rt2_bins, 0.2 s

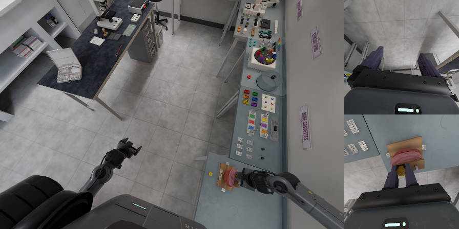R 257 -387 183, 0 0 -100, -100 4 0, 22. L 230 291 183, 44 5 -90, 19 97 15, 94. Base. Camera 213 18 983, 34 11 -93, 32 -95 0

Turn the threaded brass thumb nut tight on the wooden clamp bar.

0 129 128 128 128 129 43 255 128 128 128 128 128 128 0 128 128 128
